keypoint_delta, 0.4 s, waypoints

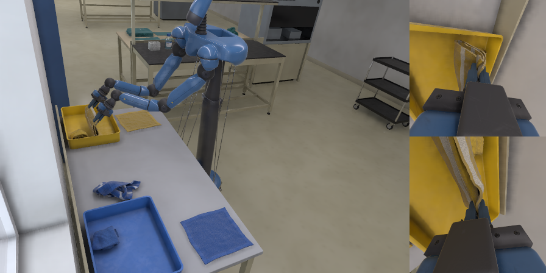R -703 1065 1920, -58 76 -29, -68 -64 -34, 10. L -613 1066 1740, -58 77 -28, -69 -64 -34, 8. Base. Camera 2045, 6 54 84, 99 -11 0

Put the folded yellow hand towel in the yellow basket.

R512564508547526524547543524 L512563509547542521547526521 B500500500
